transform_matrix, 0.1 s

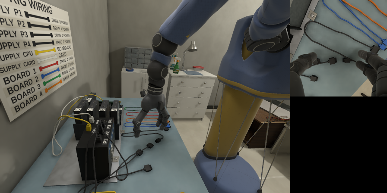R 320 -821 867, -1 -1 -100, -51 86 -1, 103, tips 0 -67 177, 15 58 178, -15 57 178. Base. Camera 787 -902 1231, -91 9 -41, 7 100 7
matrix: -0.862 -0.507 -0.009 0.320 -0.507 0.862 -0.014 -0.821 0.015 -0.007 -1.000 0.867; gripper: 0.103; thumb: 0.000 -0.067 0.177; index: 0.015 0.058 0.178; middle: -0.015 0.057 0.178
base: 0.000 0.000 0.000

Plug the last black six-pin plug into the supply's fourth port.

matrix: -0.772 -0.636 -0.008 0.320 -0.635 0.772 -0.014 -0.819 0.016 -0.006 -1.000 0.869; gripper: 0.085; thumb: 0.000 -0.059 0.177; index: 0.015 0.046 0.178; middle: -0.015 0.045 0.177
